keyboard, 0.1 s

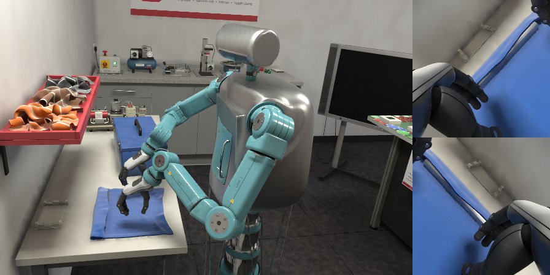R -236 706 1225, 0 100 0, -95 0 -30, 38, tips 15 20 124, 21 73 125, 4 74 125. L -201 705 1047, 1 100 0, 100 -1 7, 41, tips 15 -18 124, 21 -74 126, 4 -73 125. Base. Camera 768, 2 37 93, 100 -6 0

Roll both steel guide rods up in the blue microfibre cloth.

R> d9 w4 e1 x4 thumb 0 2 0 L> d9 s1 q1 x6 thumb 0 3 0 index 0 2 0
